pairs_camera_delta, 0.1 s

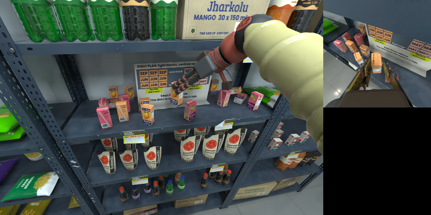R 81 -86 536, -49 31 81, 73 -36 58, 35. Base. Head -10 32. Camera 400, 0 -85 -53

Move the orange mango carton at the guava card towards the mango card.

position x=-11 y=+21 z=+15 rotation rx=+0.0 ry=-8.1 rz=-4.9 grip=-35 | base forward=+0 left=+0 turn_left=+0.0 | head pan=-0.1 tilt=+0.1
